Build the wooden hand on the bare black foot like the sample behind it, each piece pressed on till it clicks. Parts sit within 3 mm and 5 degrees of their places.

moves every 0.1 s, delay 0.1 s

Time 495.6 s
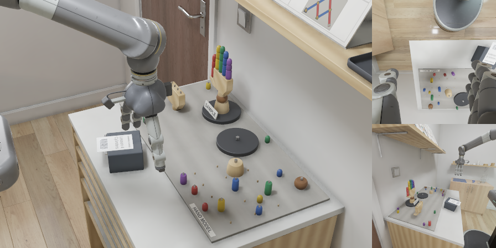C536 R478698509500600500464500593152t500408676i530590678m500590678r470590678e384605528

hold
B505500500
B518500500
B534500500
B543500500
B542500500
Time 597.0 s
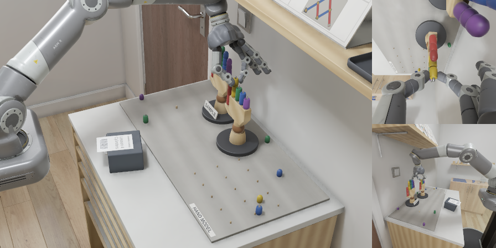C536 R542716613528586458589493545010t500481675i530598675m500515677r470599675e433649602

hold
R500504500
R500507500
R500510500
R500513500t500526487i500499500m500461477r500500499
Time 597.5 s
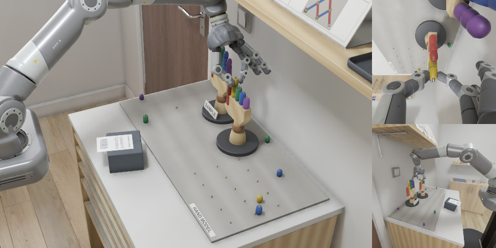C536 R542717613528586458589493545010t500481675i530598675m500515677r470599675e432649603

hold
R501512500
Rt500525488i500497501m500460476r500496501
hold
R501511499t500519492i500499501m500468484r500498501
R501506500t500507498i500501500m500488496r500502499
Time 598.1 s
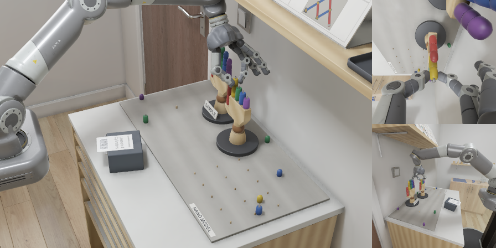C536 R542717613529586458589493545010t500482674i530595676m500515677r470595676e432649603

R500501500500501501500t500499500i500502499m500500501r500503499
R500500500t500498500m500502500
R500499499t500497500m500503500
R499489497500499500500t500496499m500503499r500501500
R497479492500496500500t500486501i500514492m500515500r500513493
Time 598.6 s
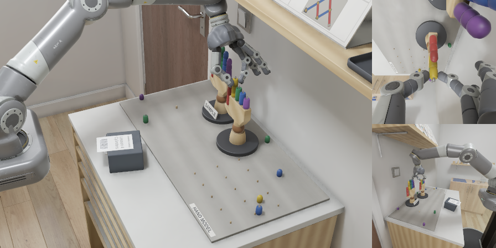C536 R541716613527586458589493545017t500478675i530597675m500518678r470598674e432648602

R491481483500492500500t500478501i500519489m500522500r500519489
R486490474500488500500t500472502i500520488m500528501r500518489
R484494471500485500500t500470501i500514490m500528501r500513490e468459483
R481496471500483500500t500477500i500510492m500522500
R476498472500480501500r500505496
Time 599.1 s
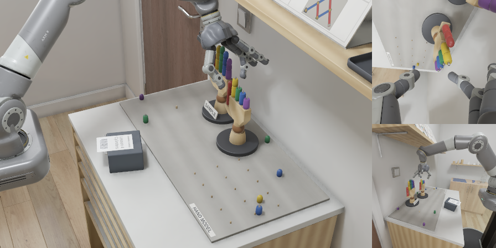C536 R537709603535586463580493560071t500452676i530619662m500546678r470618663e421632596

R471500475501478501500r500508493e464461467
R465503491501476501500i500505496m500503500e464466467
R461507511500475501500r500504496
R464509532500480501500
R470509544500485502500i500501499r500501499
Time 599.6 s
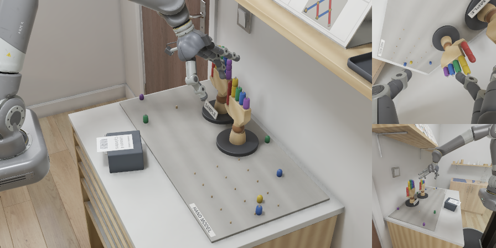C536 R520710597546587483547493588098t500438676i530624658m500560678r470624657e402612578

R475510550500489502500r500504496
R479509552500491501500
R480509553500492501500r500504497
R481510553500492501500
R482510553501492501500r500502498
